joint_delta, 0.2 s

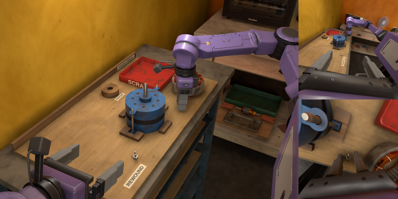R joints 125 75 60 114 64 110 -21, 446 -346 27, 0 0 -100, 38 -93 0, 36. L joints 143 54 36 95 37 -84 112, 490 158 221, -11 -95 -28, -99 11 3, 94. Torso joints 618. Camera 243 531 682, 28 -76 -58, -93 -36 2

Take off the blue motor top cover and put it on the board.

R503500501501500505499500
